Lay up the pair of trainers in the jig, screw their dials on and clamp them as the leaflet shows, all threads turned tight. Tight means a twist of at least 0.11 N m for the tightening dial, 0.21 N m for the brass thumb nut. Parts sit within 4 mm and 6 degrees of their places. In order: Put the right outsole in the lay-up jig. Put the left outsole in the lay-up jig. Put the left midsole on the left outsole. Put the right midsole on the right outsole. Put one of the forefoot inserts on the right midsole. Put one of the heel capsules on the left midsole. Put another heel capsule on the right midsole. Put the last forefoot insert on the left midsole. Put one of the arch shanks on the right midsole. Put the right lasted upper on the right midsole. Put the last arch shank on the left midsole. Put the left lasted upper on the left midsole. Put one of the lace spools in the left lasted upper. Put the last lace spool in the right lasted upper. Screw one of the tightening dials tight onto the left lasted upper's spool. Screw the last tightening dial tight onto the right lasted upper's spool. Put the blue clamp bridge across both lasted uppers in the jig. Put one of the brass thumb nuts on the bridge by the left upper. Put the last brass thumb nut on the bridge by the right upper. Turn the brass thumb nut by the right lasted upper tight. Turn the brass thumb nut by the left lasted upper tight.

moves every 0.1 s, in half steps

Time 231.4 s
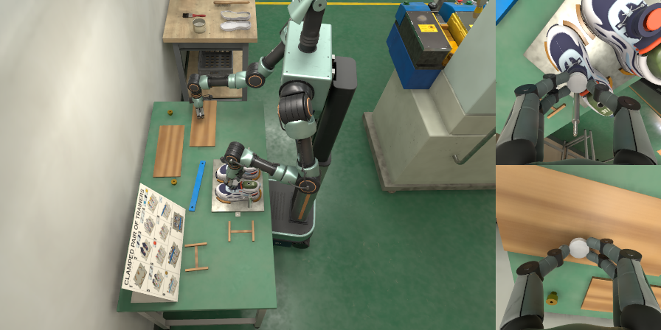C557 R435851563500600500528500404024t500479646i512520646m488519646e512774558 L489828439500600500576500565023t500520645i512479646m488481646e565781416

L502500501502618500500
L504500499500620500500
L504498499500620500500
L504498501500620500500
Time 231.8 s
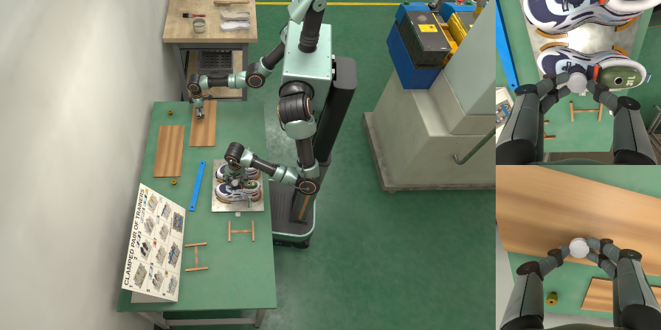C557 R435851563500600500528500404024t500479646i512520646m488519646e512774558 L489828438500600500599500485023t500520645i512479646m488481646e565780415

L502500501500618500500
L502500501500618500500
L502500500500620500500
L502498500500620500500
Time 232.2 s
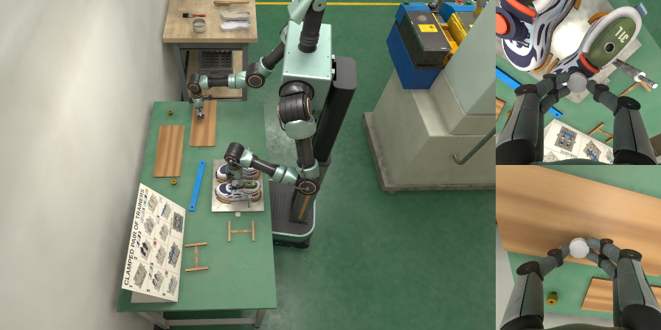C557 R435851563500600500528500404024t500479646i512520646m488519646e512774558 L489828438500600500553500415023t500520645i512479646m488481646e564780415

L502498500500618500500
L502500501500618500500
L502500501500620500500
L502498501500620500500
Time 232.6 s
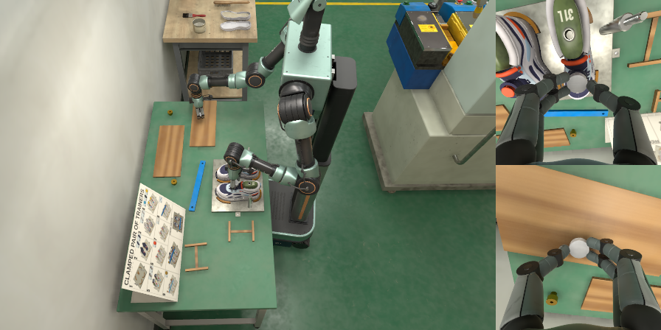C557 R435851563500600500528500404024t500479646i512520646m488519646e512774558 L489828438500600500471500404023t500520645i512479646m488481646e564780415

L502498500500618502500
L500500500500618502500
L502500500500620500500
L502498501498618500500
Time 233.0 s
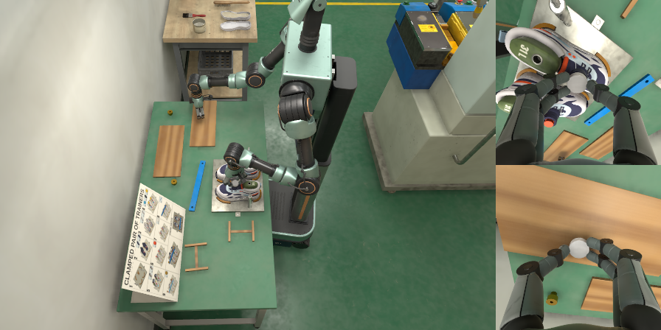C557 R435851563500600500528500404024t500479646i512520646m488519646e512774558 L489828438500600500409501458023t500520645i512479646m488481646e564780415

L500498502499602502500
Rt500507498m500496499 L500498502500584502500
L500498500500550500500
hold
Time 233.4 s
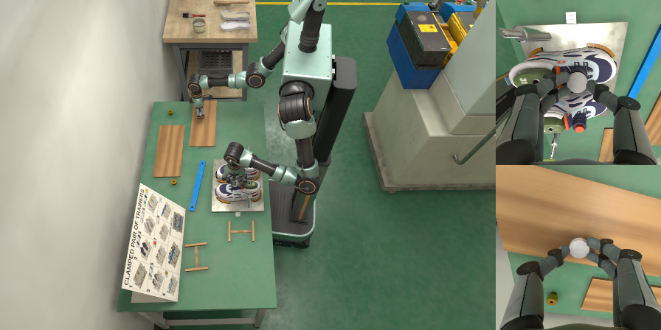C557 R435851563500600500528500404023t500479646i512520646m488519646e512774558 L488828438500600500400500507023t500520645i512479646m488481646e564781415

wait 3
Lt500496499i500503499m500503499
Lt500499500i500501500m500501500
Lt500501500i500499500m500499500
Lt500502500i500498500m500498500
Lt500503500i500498500m500497500
Li500498500m500498500
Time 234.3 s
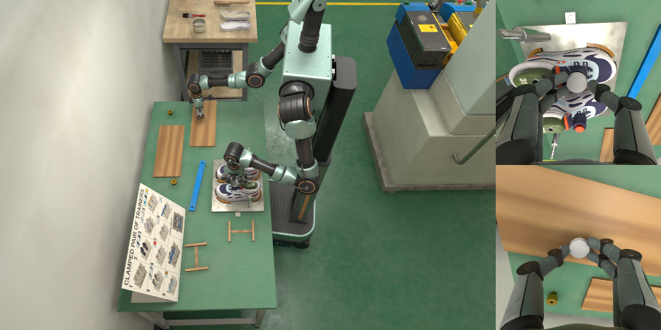C557 R435851563500600500528500404023t500479646i512520646m488520646e512774558 L488828438500600500400500506028t500523646i512477647m488478646e564781416

hold
Lt500501500i500500499
L504500501500496500500i500501500m500499500
L504500501500468500500
L502498500500434500500i500500501
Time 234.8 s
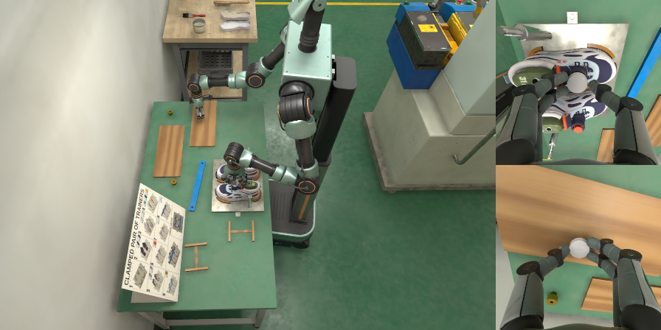C557 R435851563500600500528500404023t500479646i512520646m488520646e512774558 L488829438500600500400500498030t500524646i512477646m488477646e564781416

L502498500500406500500
L502498500500390500500
L504498499500386500500
L504498499500384500500
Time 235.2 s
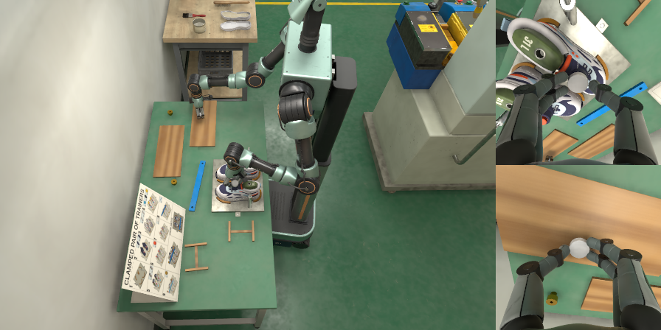C557 R435851563500600500528500404023t500479646i512520646m488520646e512774558 L488828438500600500428500431031t500524646i512476647m488477646e564780415

L504498499500382500500
L504498501500382500500
L504498501500380500500
L504498501500382500500
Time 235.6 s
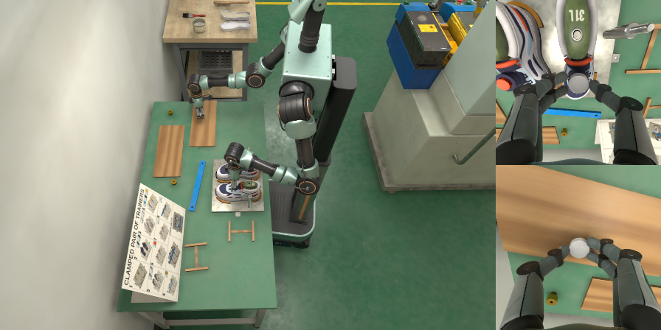C557 R435851563500600500528500404023t500479646i512520646m488520646e512774558 L489828438500600500505500400031t500524646i512477647m488477646e564780415

L502498501500384500500
L502498501500384500500
L502498501500382500500
L504498501500382500500
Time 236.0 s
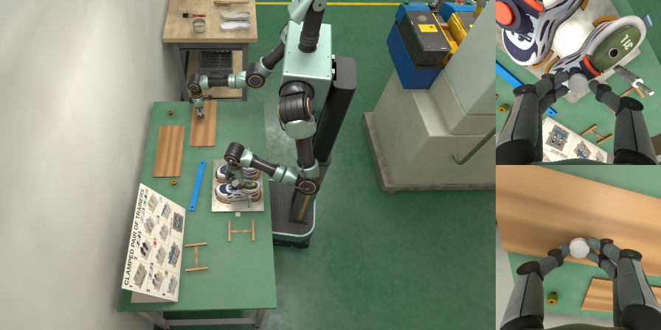C557 R435851563500600500528500404023t500479646i512520646m488520646e512774558 L489828438500600500570500429031t500524646i512477647m488477646e564780415

L504500501500380500500
L502500501500380500500
L502498501500382500500
L500498502500382500500
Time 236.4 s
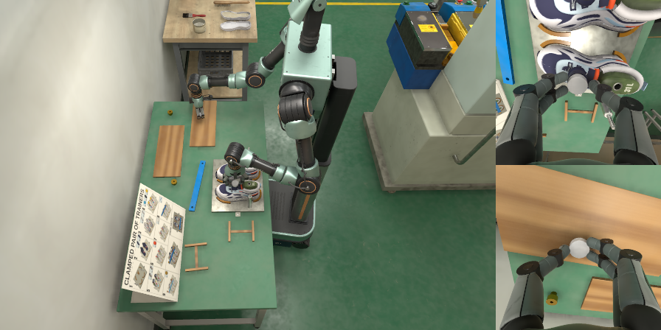C557 R435851563500600500528500404023t500479646i512520646m488520646e512774558 L489828438500600500600500507031t500524646i512477647m488477646e565781416

L500498502500382500500
L500498502500382500500
L502498501500382500500
Ri500497499 L502498501500384500500
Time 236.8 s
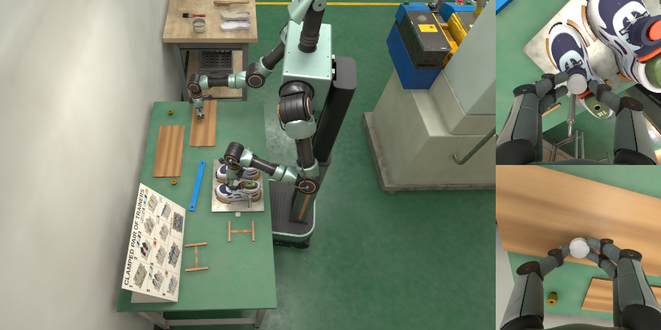C557 R435851563500600500528500404023t500479646i512520646m488520646e512774558 L489828439500600500552500585031t500524646i512477647m488477646e564781416

L502498501500398500500
L500498502500418500500
L500498500500452500500
hold
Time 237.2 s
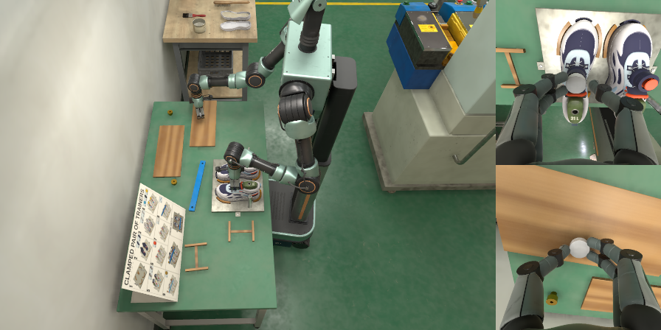C557 R435851563500600500528500404024t500479646i512520646m488520646e512774558 L489828439500600500497500600031t500524646i512477647m488477646e564781416

hold
hold
L504498499t500495500i500506500m500505500
L503498497
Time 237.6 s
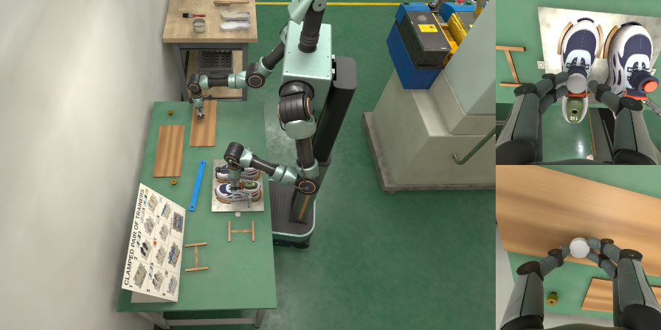C557 R435851563500600500528500404024t500479646i512520646m488520646e512774558 L489828439500600500496500600027t500522646i512479647m488478647e564781416

Lt500495500i500506500
L502498500500504500500t500498499i500502499m500501500
L502500500500530502500t500486495i500510496m500509497
L502500500500562502500t500474488i500520492m500518493
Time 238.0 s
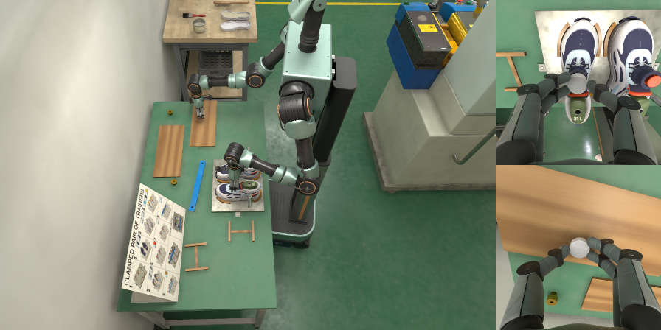C557 R435851563500600500528500404024t500479646i512520646m488520646e512774558 L489828438500600501510499600022t500520645i512481646m488481646e564780415

L502498501498588500500t500467482i500526489m500525489
L502498501498602500500i500525489
L502498501500610500500i500526489m500525489
L502498500500612500500
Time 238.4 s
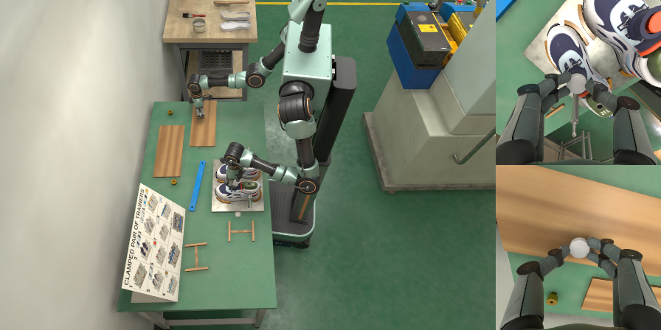C557 R435851563500600500528500404024t500479646i512520646m488520646e512774558 L489829438500600500574500567020t500518645i512482646m488481646e565781416

L502498500500612500500
L502498500500610500500
L502498500500610500500
L502498500500612500500
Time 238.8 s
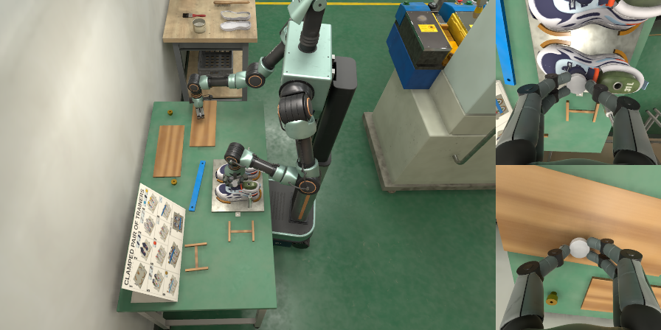C557 R435851563500600500528500404024t500479646i512520646m488520646e512774558 L489829438500600500600500494020t500518645i512482646m488481646e565780415

L502498500500612500500
L502498500500610500500
L502498500500610500500
L502498500500612500500
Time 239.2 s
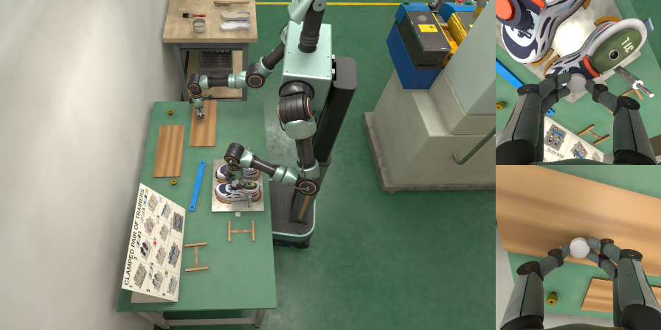C557 R435851563500600500528500404024t500479646i512520646m488520646e512774558 L489829438500600500565500424020t500518645i512482646m488481646e565780414

L502498500500612500500
L500498502500610500500
L500498502500610500500
L502498501500608500500
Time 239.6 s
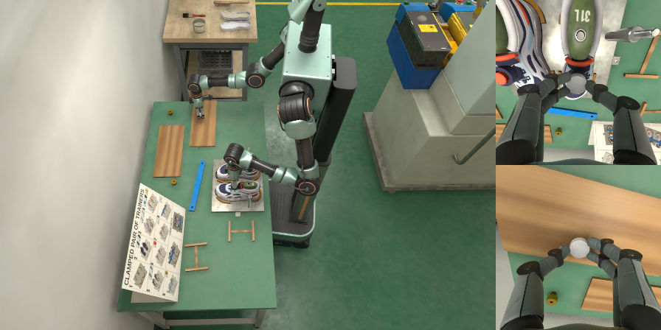C557 R435851563500600500528500404024t500479646i512520646m488520646e512774558 L488829438500600501492501400020t500518644i512482646m488481646e564780414

L502498500498600500500
L500498502498580500500
L500498502500546500500
L502498501500518500500
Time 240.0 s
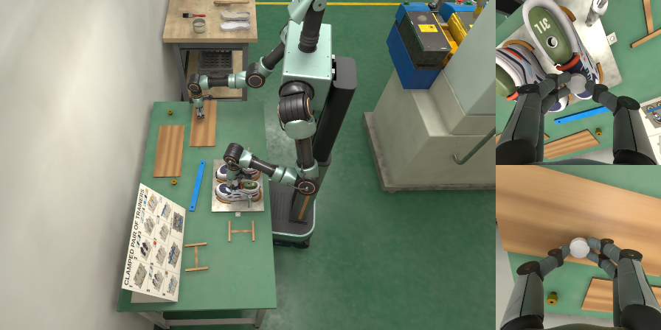C557 R435851563500600500528500404024t500479646i512520646m488520646e512774558 L488829438501600500447501415020t500518644i512482646m488481646e564780414

L502498500
hold
L502498500500502502500
L502498500500514502500
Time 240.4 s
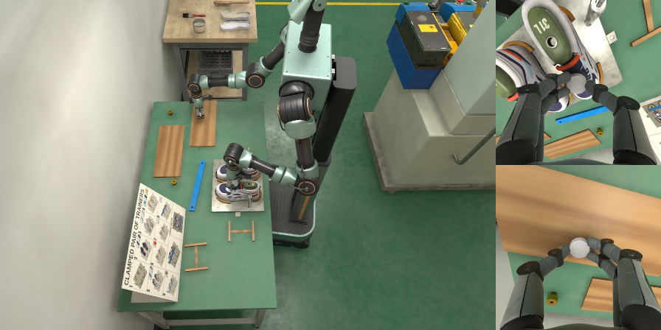C557 R435851563500600500528500404024t500479646i512520646m488520646e512774558 L488829438500600501446501416020t500518644i512482646m488481646e564780414

L502498500498530500500
L502498500498536500500
L502498501500538500500
L502498500500538500500
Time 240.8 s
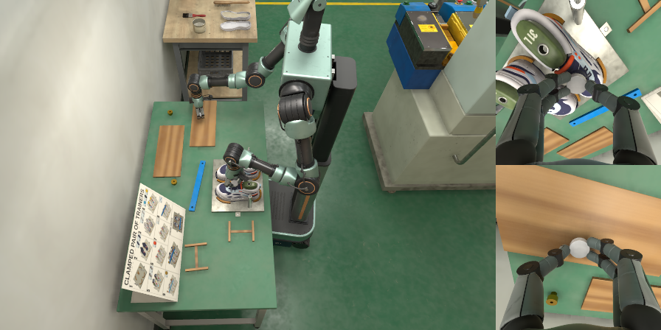C557 R435851563500600500528500404024t500479646i512520646m488520646e512774558 L488829438501600500426501432020t500518644i512482646m488481646e564780415

L502498500500534500500
L502498500500524502500
hold
hold
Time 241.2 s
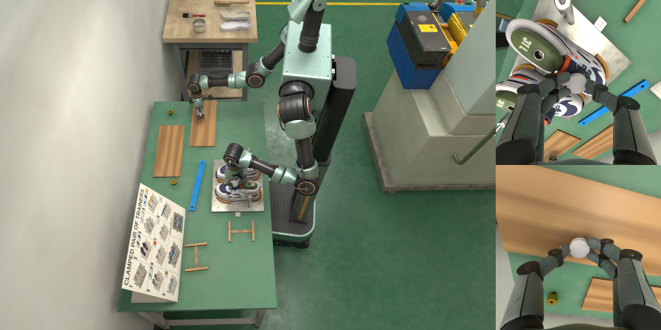C557 R435851563500600500528500404024t500479646i512520646m488520646e512774558 L488829438500600501419500442020t500518644i512481647m488482646e564780414

Lt500477489i500521491m500519492
Lt500492497i500508498m500507498
Lt500501500i500499500m500499500
Lt500502500i500498500m500498500
Lt500502500i500497500m500496500
Lt500503500i500497500m500496500
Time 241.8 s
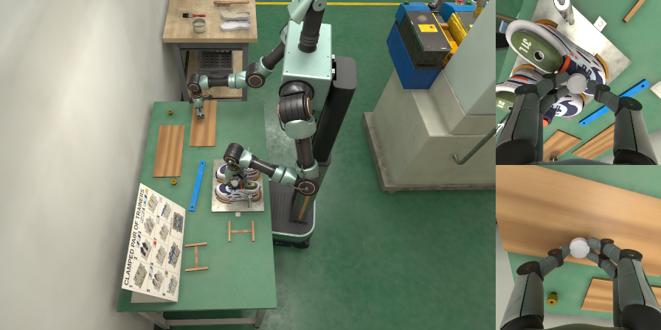C557 R435851563500600500528500404024t500479646i512520646m488520646e512774558 L488829438500600501418500443027t500522645i512478647m488478646e564780414

Lt500506500i500495500m500495500
Lt500505500m500495500
Lm500497500
hold
Li500498500
Lt500500501i500497500
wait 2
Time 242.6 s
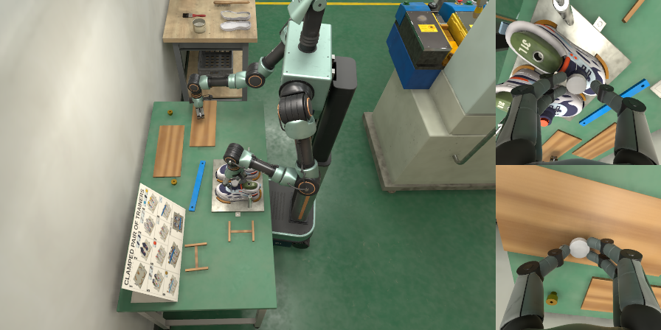C557 R435851563500600500528500404024t500479646i512520646m488520646e512774558 L488829438500600501418500443036t500527646i512475646m488474646e564780414

R526484514500488500500 L502486501
R551470533500472500500 L504474501
R576460550500460500500 L504464501i500499500
R590452558500450500500 L504462501i500501500
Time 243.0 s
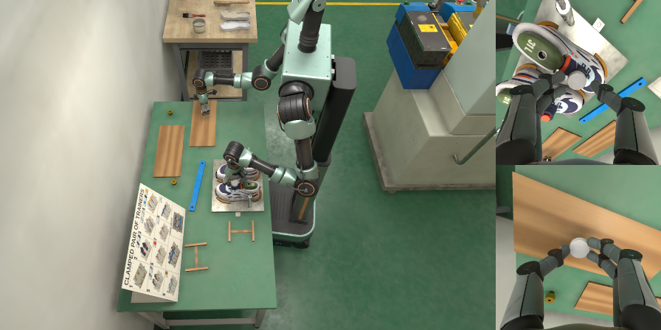C557 R443846569499600500544500410024t500479646i512520646m488520646e522780560 L488825438500600501418500443037t500527646i512473647m488474646e563780412

R599448562500446500500 L502466501
R599448562500446500500 L500474502
R598448565500444498500 L500484500
R598450565500444498500
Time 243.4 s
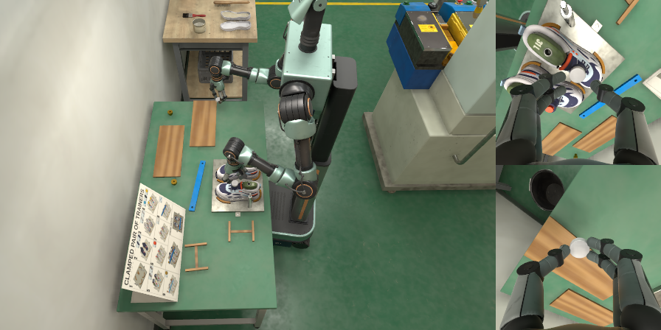C557 R463836582499600500575501434024t500479646i512521646m488520646e542786571 L488819438500600501418500443036t500527646i512474647m488474646e560779409

R597450563500446498500t500507497i500497500
R595450561500448498500
R593450560502448500500
R588452557500450500500
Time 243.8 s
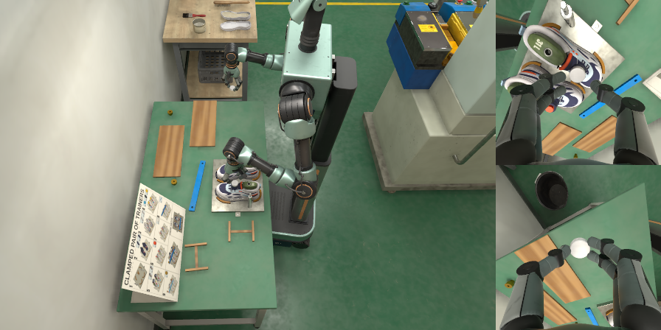C557 R483825594499600501594501466023t500480645i512521647m488520647e561781594 L488819438500600501418500443036t500527646i512474647m488474646e560779409

R573460546500458498500
R561466539500466498500
R536480522500480498500
R514490507
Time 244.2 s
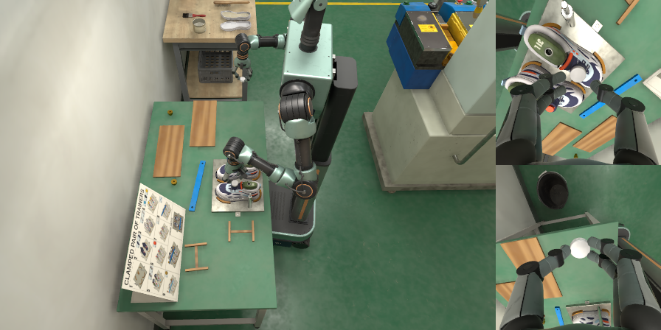C557 R495819603499600501600501491023t500480645i512521647m488520647e573764616 L488819438500600500418500443036t500527646i512474647m488474646e560779409

Ri500495498m500494498
hold
hold
hold
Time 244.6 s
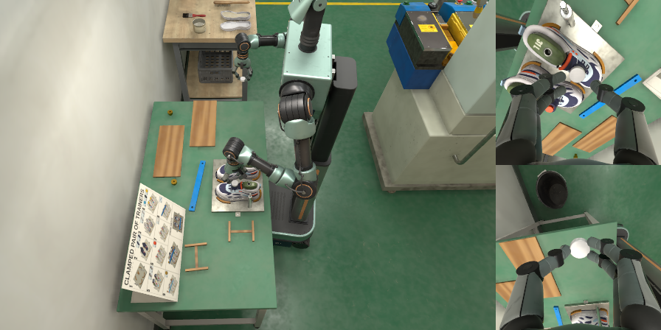C557 R495819602500600500600500491023t500480645i512521646m488520646e573763617 L488819438500600501418500443036t500527646i512474647m488474646e560779409

B500501500
B499506503
B497515507
L501500496500500500500 B495525511
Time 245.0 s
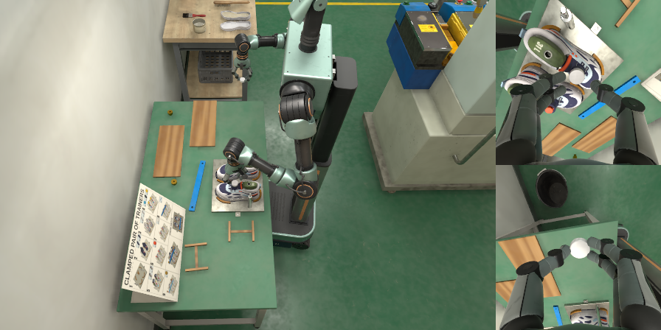C557 R494819600500600500600500492023t500480645i512521646m488520646e572763614 L489819436500600500419500442036t500527646i512474647m488474646e561779407

B494534515
L503502487 B492542519
B491549522
B489556525
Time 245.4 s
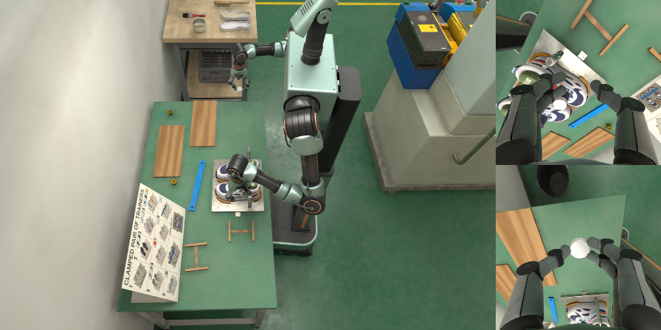C557 R490819578500600500600500497023t500480645i512521646m488520646e567764597 L493819414500600500422500438036t500527646i512474647m488474646e567779389

B488562527
B487565529
B487568530
B486572532
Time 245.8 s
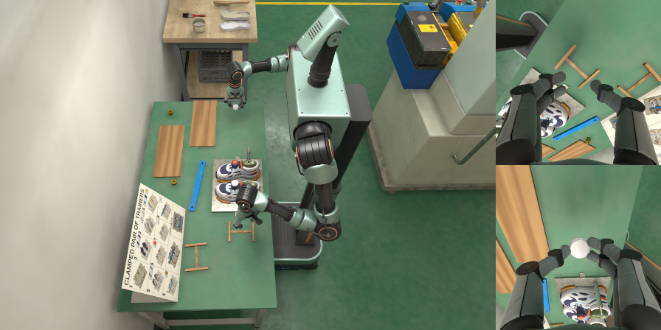C557 R486819549500600500600500504023t500480645i512521646m488520646e561763569 L501819385500600500426500432036t500527646i512474647m488474646e579779363

B486571532
B486570532
R504498499 B486566530
B487564528
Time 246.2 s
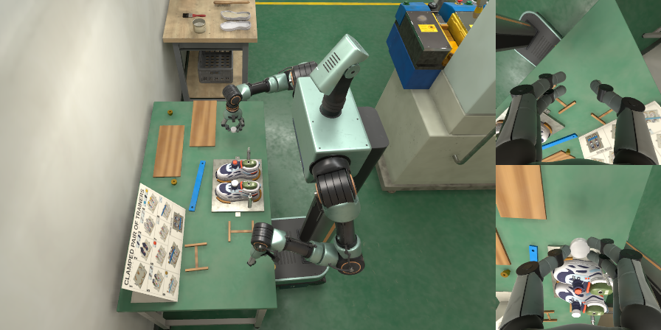C557 R485818506500600501599500514023t500480645i512521646m488520646e557763539 L517820345500600501434500425036t500527646i512474647m488474646e593779334

R503500505498500500500 B488559526
B490553524
B491546521
B493538517
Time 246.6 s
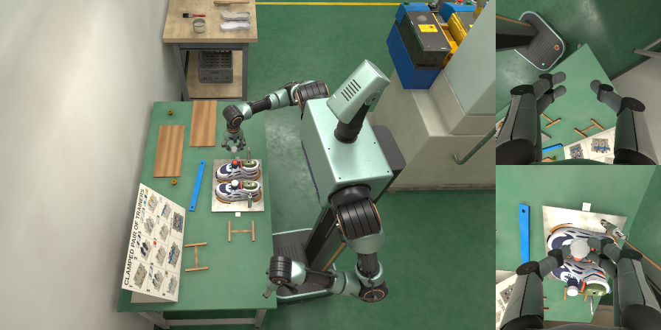C557 R487818477500600500598500521023t500480645i512521646m488520646e556763515 L530819318500600501439500421036t500527646i512474647m488474646e607779313

B495529513
L500496508 B496521510
B498511505
hold
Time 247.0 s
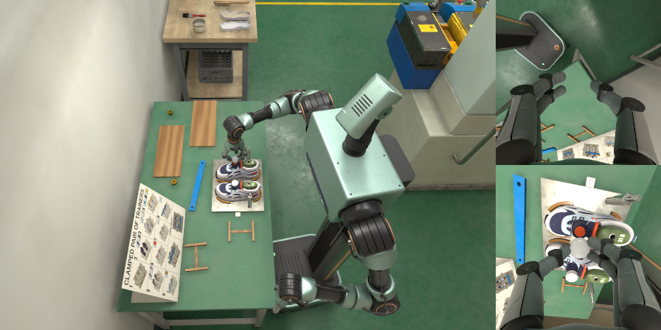C557 R488818465500600500597500524023t500480645i512521646m488520646e557763505 L536819307500600501442500419036t500527646i512474647m488474646e613779305

hold
hold
hold
hold
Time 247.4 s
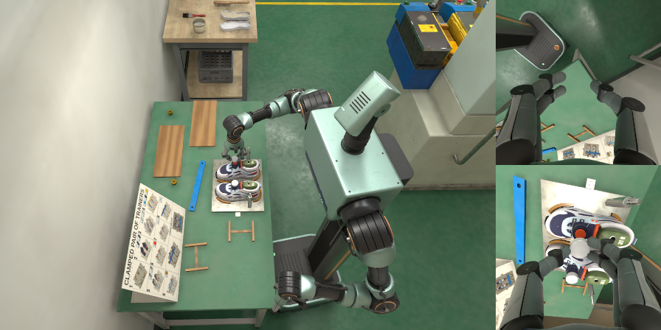C557 R487819466500600500597500524023t500480645i512521646m488520646e556763505 L535819309500600500441500419036t500527646i512474647m488474646e613779305

Rt500505499m500494498
hold
hold
hold
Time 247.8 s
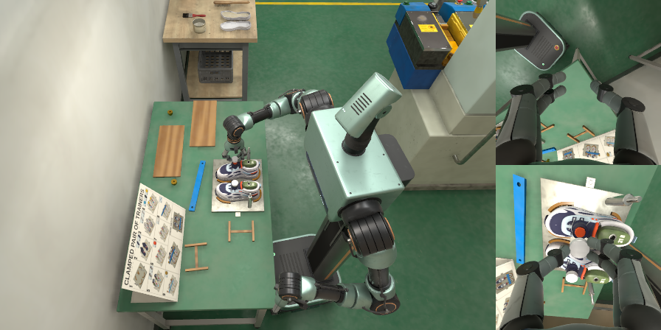C557 R488819465500600500597500524023t500479646i512520646m488520646e556763505 L535819308500600500441500419036t500527646i512474647m488474646e613779305

R499500513
R499500521
R500498518
hold
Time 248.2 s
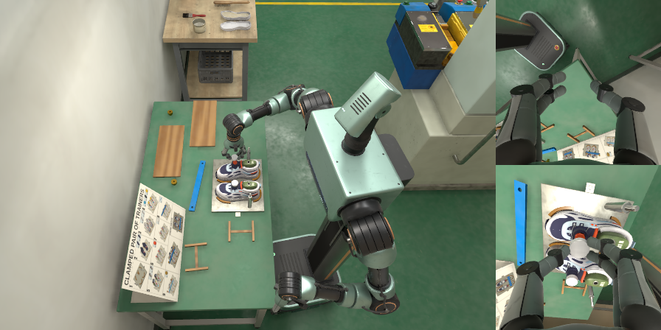C557 R487819468500600500597500524023t500479646i512520646m488520646e556759508 L535819308500600500441500419036t500527646i512474647m488474646e613779305

hold
hold
hold
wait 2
R503524497
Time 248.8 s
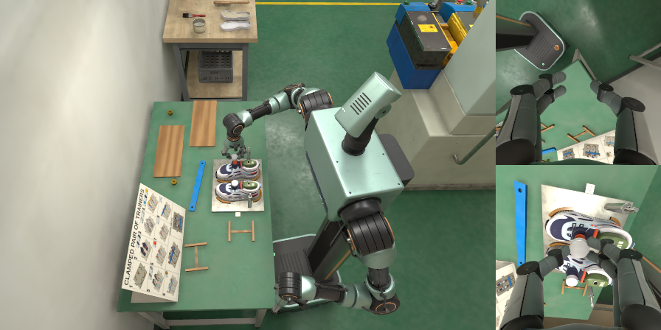C557 R487819469500600500597500524023t500479646i512520646m488520646e556758509 L535819308500600500441500419036t500527646i512474647m488474646e613779305

R505546497
R507548496
R504532499
R502516500
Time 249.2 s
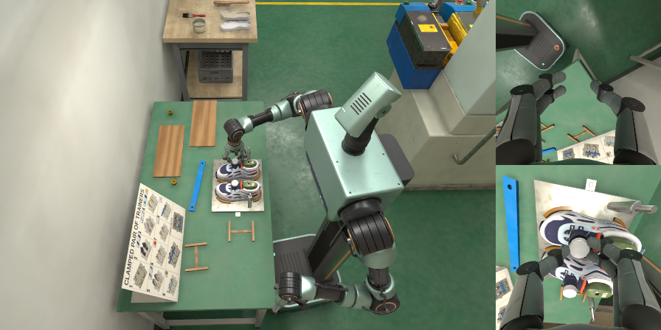C557 R488828468500600500597500524023t500479646i512520646m488519646e559766502 L535819308500600500441500419036t500527646i512474647m488474646e613779305

hold
R502500500
hold
hold
R502500500502534500500
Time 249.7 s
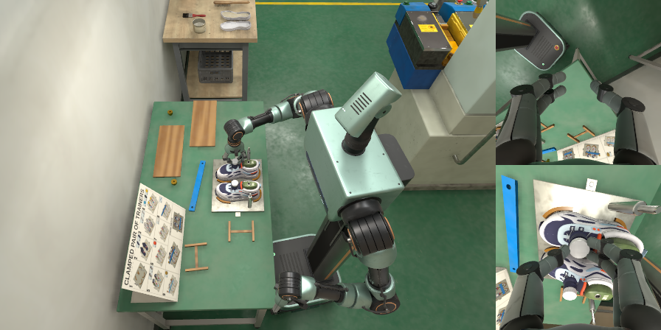C557 R488828468500600500597500523023t500479646i512520646m488519646e560766502 L535819308500600500441500419036t500527646i512474647m488474646e613779305

R502500500502570500500
R502500501500598500500
R502500501500612500500
R502500501500620500500
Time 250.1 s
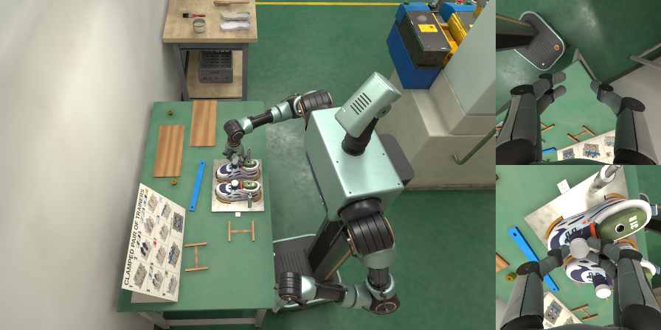C557 R488828468500600500588500453023t500479646i512520646m488519646e560766502 L535819308500600500441500419036t500527646i512474647m488474646e613779305

R502500501500622500500
R502500501500622500500
R502500501500624500500
R504500501500622502500
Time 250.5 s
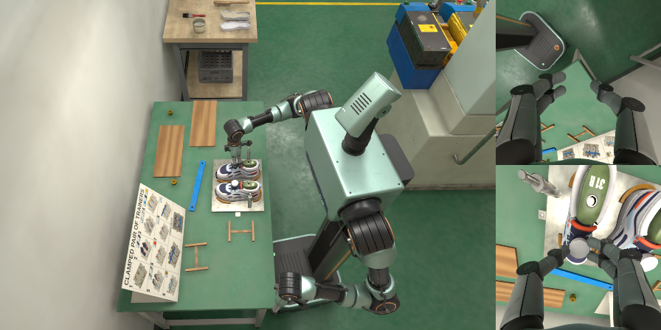C557 R488828469500600500520500402023t500479646i512520646m488519646e559766502 L535819308500600500441500419036t500527646i512474647m488474646e613779305

R504500499500622502500
R504500499500620500500
R504500499500622500500
R504500499500622500500
